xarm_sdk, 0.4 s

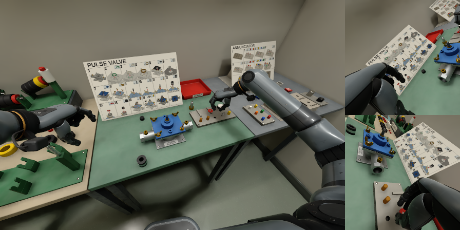R 591 -325 87, 1 1 -100, 53 85 1, 14, tips 17 33 122, 25 63 124, 6 65 123, -13 40 66. L 418 241 219, 19 -5 -98, -95 24 -20, 46, tips 17 -4 124, 27 -89 125, 6 -44 75, -13 -40 66. Base. Head -8 45. Camera 130 -11 535, 70 -10 -71, -14 -99 0
right.set_servo_cartesian([590.9, -325.3, 87.0, 179.3, 0.3, 148.3])
right.set_gripper_position(128)
right.move_thumb(17.2, 32.7, 122.2)
right.move_index(25.0, 62.7, 123.6)
right.move_middle(5.6, 64.7, 123.5)
right.move_ring(-13.1, 40.2, 65.7)
left.set_servo_cartesian([417.7, 241.4, 219.4, -168.7, -0.3, -104.0])
left.set_gripper_position(409)
left.move_thumb(17.0, -3.6, 123.7)
left.move_index(27.4, -88.8, 125.2)
left.move_middle(5.6, -43.9, 74.8)
left.move_ring(-13.1, -40.4, 66.3)
base.move(0.0, 0.0, 0.0)
head.move(-7.9, 45.0)

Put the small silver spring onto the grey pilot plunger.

right.set_servo_cartesian([606.7, -385.7, 64.0, 180.2, 0.6, 150.4])
right.set_gripper_position(170)
right.move_thumb(17.1, 29.0, 123.3)
right.move_index(24.9, 65.0, 124.7)
right.move_middle(5.6, 64.9, 124.5)
right.move_ring(-13.3, 40.6, 66.3)
left.set_servo_cartesian([418.0, 241.6, 219.2, -168.7, -0.3, -104.0])
left.set_gripper_position(410)
left.move_thumb(17.3, -3.4, 123.7)
left.move_index(27.7, -88.9, 125.2)
left.move_middle(5.6, -43.9, 74.9)
left.move_ring(-13.3, -40.3, 65.8)
head.move(-8.0, 45.0)
